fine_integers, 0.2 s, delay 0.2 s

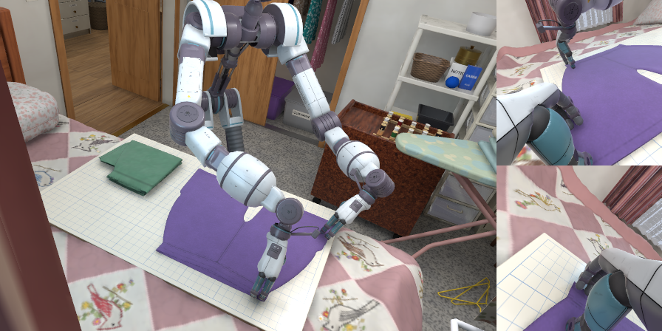R 917 -311 36, -7 -3 -100, 59 -81 -2, 54, tips 21 22 154, 30 96 154, 6 95 154. L 792 60 37, -28 -19 -94, -45 89 -4, 52, tips 21 -22 154, 30 -94 155, 6 -95 154. Base. Camera 1452 -826 978, -67 47 -57, 48 86 14
91695,-31081,3600,29741,9730,-1255,5363,2144,2184,15383,2989,9632,15429,616,9542,15449,79161,6009,3741,6448,-27376,1724,5237,2148,-2188,15355,2995,-9392,15459,582,-9539,15359,0,0,0

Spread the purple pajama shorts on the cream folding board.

91329,-30625,3050,29925,9799,-1443,492,2386,5299,14624,2981,7312,15045,619,8180,15160,79342,5497,3231,6393,-27231,1523,460,2381,-5240,14646,2995,-7332,15037,584,-8196,15217,3,5,-1
